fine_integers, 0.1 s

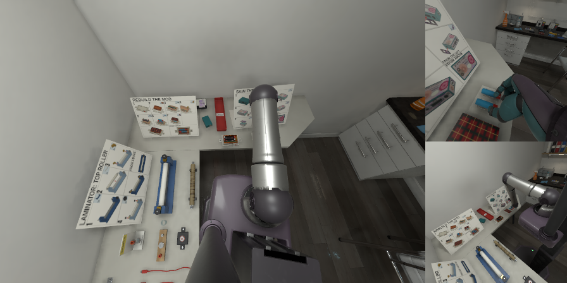R 555 -163 872, 49 11 -87, 22 -98 0, 13, tips 15 27 125, 15 67 126, 6 44 74, -10 40 66, -21 39 59. Base. Camera 5 164 1768, 45 7 -89, 16 -99 0
55505,-16281,87247,-29658,-3323,-7936,1289,1505,2721,12460,1496,6661,12561,628,4359,7423,-978,4022,6590,-2118,3929,5917,0,0,0

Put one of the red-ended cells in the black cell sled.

56370,-16013,85688,-29657,-3327,-7933,1276,1513,2726,12464,1543,6636,12499,622,4354,7428,-986,4030,6575,-2053,3929,5918,17,1,1
